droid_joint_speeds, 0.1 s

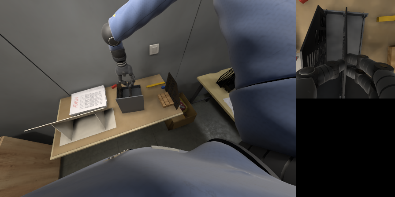R joints 115 4 -122 108 -58 16 -85, 649 97 1164, -1 -5 -100, 8 -100 5, 0, tips 0 -11 175, 15 9 177, -15 9 177. Torso joints 926. Base. Head -5 56. Camera 129 -8 1730, 55 -5 -83, -9 -100 0

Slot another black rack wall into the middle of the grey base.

[-0.05, -0.01, -0.02, -0.01, 0.02, -0.05, 0.00, 1.00, 0.000, -0.035, 0.030, 0.000, 0.026, 0.018, 0.000, 0.021, 0.015, 0.000, 0.000, 0.000, 0.00, 0.00, 0.00]
